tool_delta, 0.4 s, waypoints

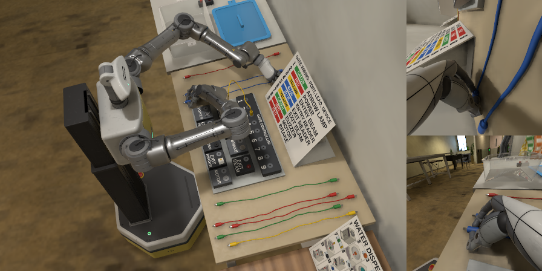R -279 1575 1254, -64 76 -10, -18 -3 98, 1, tips 18 39 122, 20 64 123, 7 48 68, -11 46 60. L 208 1571 1351, 76 64 11, -19 6 98, 2, tips 18 -37 122, 20 -62 123, 7 -48 68, -11 -46 60. Base. Camera 2399, -10 83 55, 99 13 0

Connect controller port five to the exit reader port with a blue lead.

R501500498500500500499t501509497i501491495m500500500r500500500 L499500499500500500498t503477490i503520487m500500500r500500500 B500500500
